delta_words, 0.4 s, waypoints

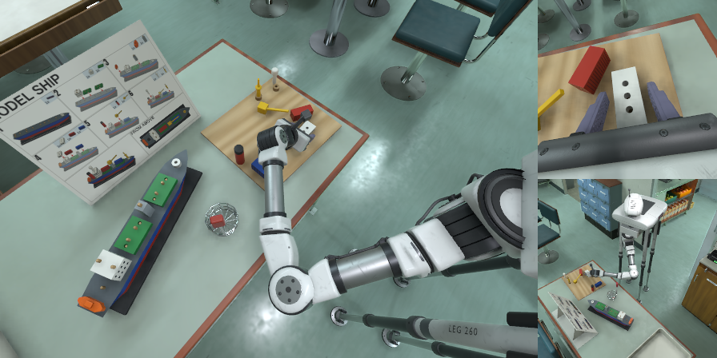R 139 736 513, 50 64 58, 76 0 -65, 58. Base. Camera 1625, 3 91 42, 100 -3 0

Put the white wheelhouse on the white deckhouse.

R right 2 down 4 away 1 tipaway 0 close 32 B499500500
